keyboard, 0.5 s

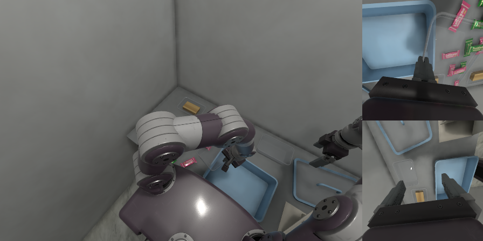R 577 610 236, 0 100 0, -58 0 -82, 94. L 236 766 263, -7 99 10, -58 -12 80, 2. Base. Camera 934, 0 83 56, 100 0 0

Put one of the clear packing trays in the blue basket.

R> d1 s1 L> d69 f18 s67 i1 q13 z2
